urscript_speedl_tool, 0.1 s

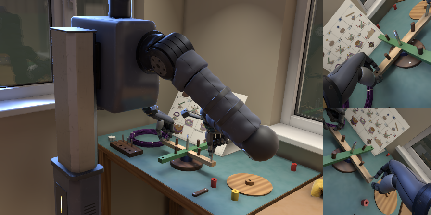R 217 542 1272, 2 100 5, 43 -5 90, 5, tips 15 31 124, 16 59 124, 6 43 74, -10 40 66, -21 40 59. L 38 578 1482, 2 100 1, -92 2 -38, 8, tips 15 -30 124, 16 -61 125, 7 -44 74, -10 -40 66, -22 -39 60. Base. Camera 658, 1 28 96, 100 -4 0

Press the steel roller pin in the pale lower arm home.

speedl(in_tool([0.000, 0.000, 0.000, 0.00, 0.00, 0.00]), a=5) # right
rq_move(231) # right
set_thumb([0.000, 0.000, 0.000]) # right
set_index([0.000, 0.014, 0.010]) # right
set_middle([0.000, 0.000, 0.000]) # right
set_ring([0.000, 0.000, 0.000]) # right
set_little([0.000, 0.000, 0.000]) # right
speedl(in_tool([0.000, 0.000, 0.000, 0.00, 0.00, 0.00]), a=5) # left
rq_move(226) # left
set_thumb([0.000, 0.000, 0.000]) # left
set_index([0.000, -0.013, 0.000]) # left
set_middle([0.000, 0.000, 0.000]) # left
set_ring([0.000, 0.000, 0.000]) # left
set_little([0.000, 0.000, 0.000]) # left
set_base([0.000, 0.000, 0.00])
